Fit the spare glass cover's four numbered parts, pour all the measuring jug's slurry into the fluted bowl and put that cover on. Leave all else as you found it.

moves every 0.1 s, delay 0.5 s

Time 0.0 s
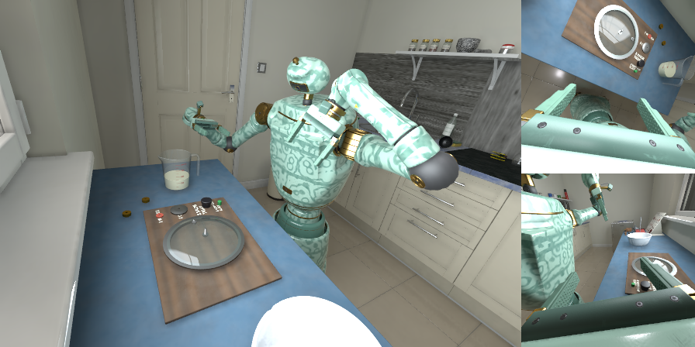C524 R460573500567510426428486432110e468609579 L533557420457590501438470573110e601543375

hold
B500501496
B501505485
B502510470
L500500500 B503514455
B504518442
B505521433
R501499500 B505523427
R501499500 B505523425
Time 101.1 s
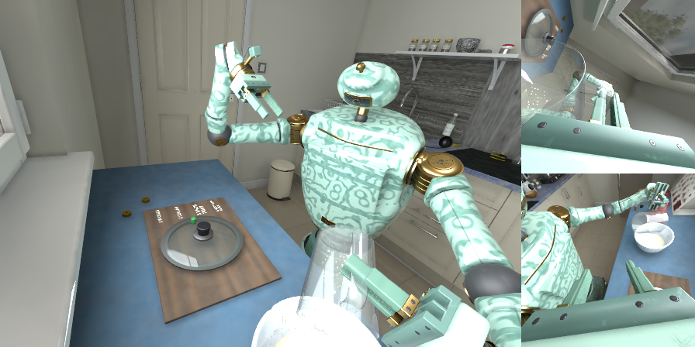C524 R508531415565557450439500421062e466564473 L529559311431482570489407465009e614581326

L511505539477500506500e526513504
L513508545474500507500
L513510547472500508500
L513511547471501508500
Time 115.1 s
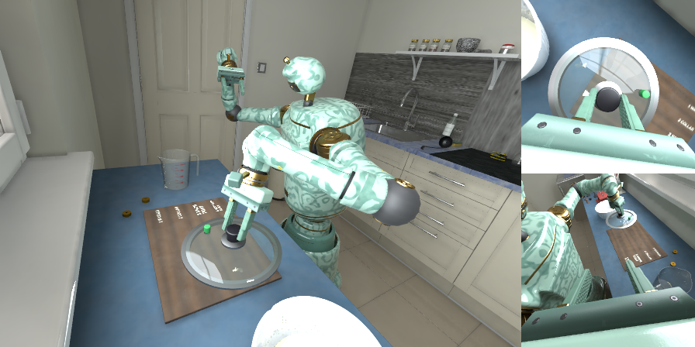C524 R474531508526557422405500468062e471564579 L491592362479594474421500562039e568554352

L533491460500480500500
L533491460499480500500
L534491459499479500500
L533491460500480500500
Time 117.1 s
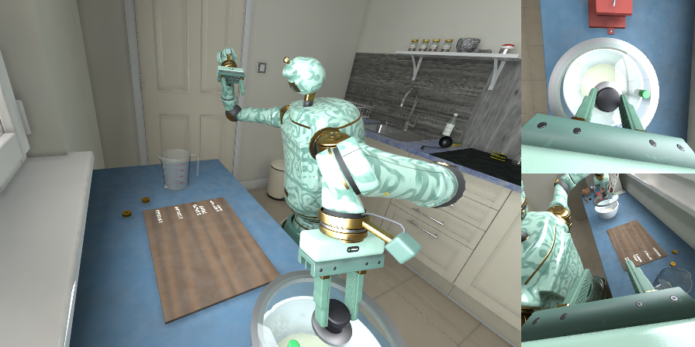C524 R474531508526557422405500468062e471564579 L532581307508594468403500475039e591544358

L502516499
L501513500
L501509500
L501506501
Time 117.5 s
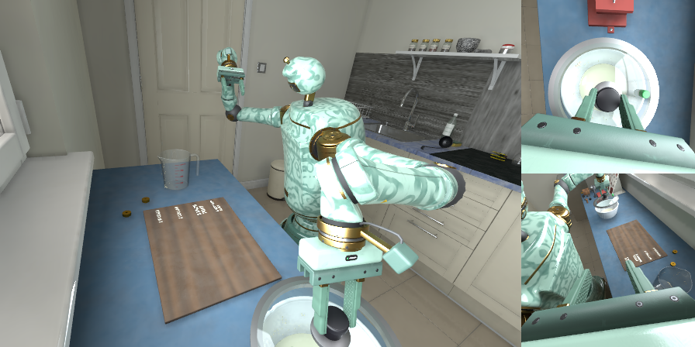C524 R474531508526557422405500468062e471564579 L532586306508594468403500475039e591545358

L501504501
L501503501
hold
hold
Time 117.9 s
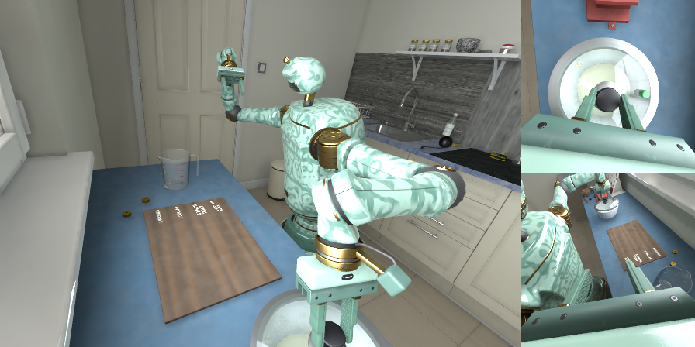C524 R474531508526557422405500468062e471564579 L533593305508594468403500475039e592547358

hold
hold
L501500500
L501502500500500500525
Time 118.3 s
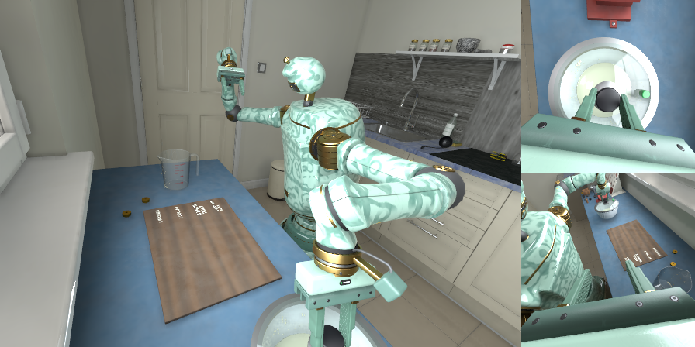C524 R474531508526557422405500468062e471564579 L533595305509594468403500475039e592547358

hold
L500501499
L500499500
L500498501
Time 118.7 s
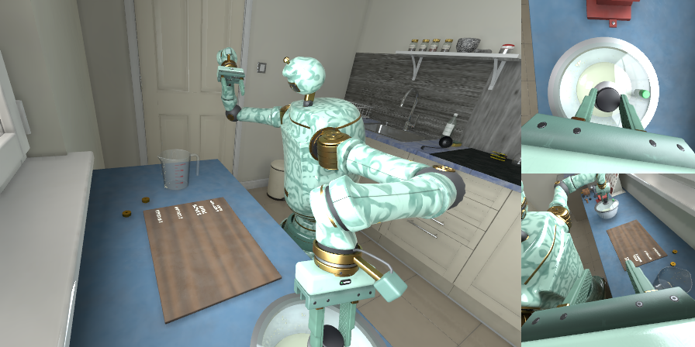C524 R474531508526557422405500468062e471564579 L533595305508594468403500475039e592547358

L501494501
L500489501
L500480502e498499499
L499471506e499498500
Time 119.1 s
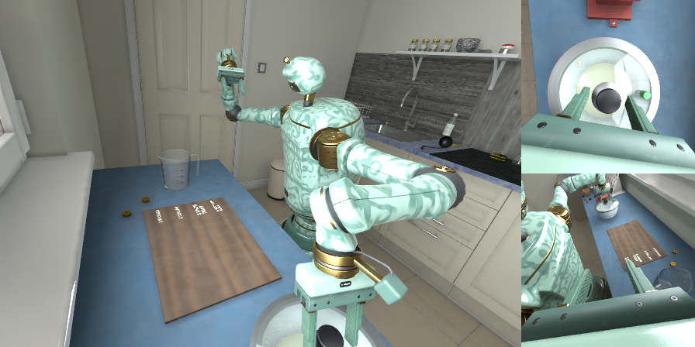C524 R474531508526557422405500468062e471564579 L533596305508594468403500475064e592547358

L498464511
L497461515
L495463517e498483502
L495469517e499480503
